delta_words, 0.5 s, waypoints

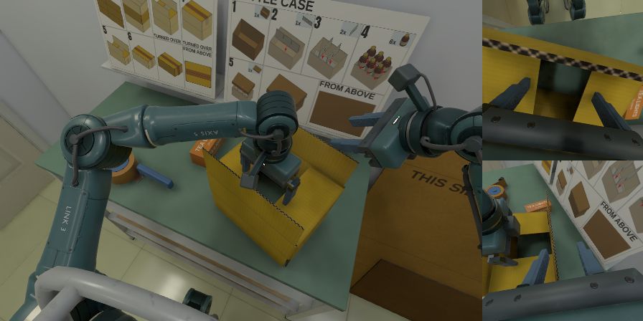R 198 351 309, -39 69 61, 66 -25 70, 50. L 49 479 274, -1 100 0, -73 -1 69, 110. Base. Camera 679, -1 82 57, 100 1 0

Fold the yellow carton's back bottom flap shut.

R right 8 down 33 away 15 tipaway 8 tipright 7 L down 2 tipaway 0 open 1 B500500500
